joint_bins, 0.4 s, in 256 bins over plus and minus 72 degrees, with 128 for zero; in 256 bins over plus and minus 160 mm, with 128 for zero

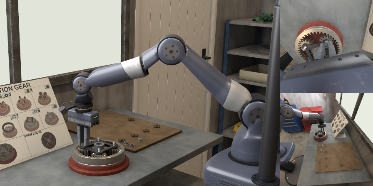R joints -33 60 48 0 72 -62, 574 331 88, 0 0 -100, 100 8 0, 16. Torso joints 542. Base. Camera -532 1415 673, 60 -76 -25, -78 -62 2

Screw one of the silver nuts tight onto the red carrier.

128 128 128 128 128 217 0 128 128 128 128
